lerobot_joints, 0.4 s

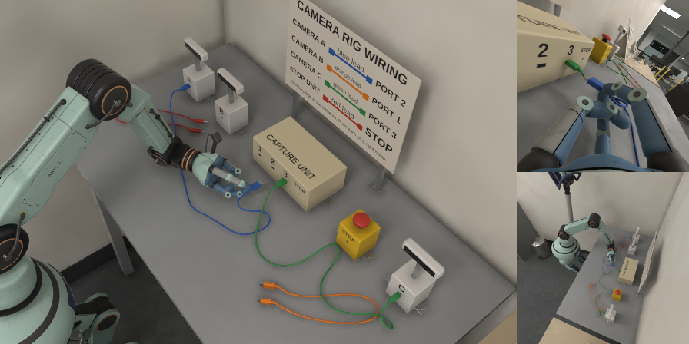R joints -15 47 105 80 -87 73, 532 -102 909, 42 -91 -4, -91 -42 -3, 13, tips 0 29 102, 6 4 145, -6 4 145. Torso joints 218. Base. Camera 54 -809 2010, 37 51 -77, 81 -59 0
{"j1.pos": -14.7, "j2.pos": 47.1, "j3.pos": 104.6, "j4.pos": 80.3, "j5.pos": -86.9, "j6.pos": 72.6, "grip.pos": 9, "thumb_x.pos": 0.0, "thumb_y.pos": 28.9, "thumb_z.pos": 102.2, "index_x.pos": 6.3, "index_y.pos": 4.2, "index_z.pos": 144.9, "middle_x.pos": -5.8, "middle_y.pos": 4.4, "middle_z.pos": 144.9, "t1.pos": 217.8, "forward.pos": 0.0, "left.pos": 0.0, "turn_left.pos": 0.0}

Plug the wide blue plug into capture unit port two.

{"j1.pos": -16.5, "j2.pos": 53.1, "j3.pos": 90.4, "j4.pos": 84.0, "j5.pos": -88.0, "j6.pos": 63.7, "grip.pos": 17, "thumb_x.pos": 0.0, "thumb_y.pos": 28.8, "thumb_z.pos": 102.3, "index_x.pos": -15.2, "index_y.pos": 2.0, "index_z.pos": 131.7, "middle_x.pos": 15.4, "middle_y.pos": 1.7, "middle_z.pos": 131.7, "t1.pos": 217.8, "forward.pos": 0.1, "left.pos": 0.0, "turn_left.pos": 0.0}
